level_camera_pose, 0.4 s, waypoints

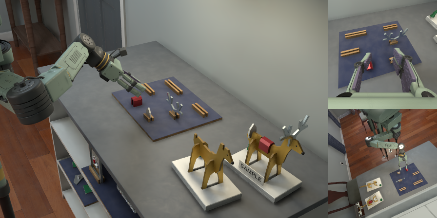R -90 732 1275, 72 68 16, 22 -1 -98, 56. Base. Camera 1677, 1 55 84, 100 -1 0
R478683569572568516522499402056 B500500500

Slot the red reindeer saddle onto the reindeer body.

R472694580562570535549500413056
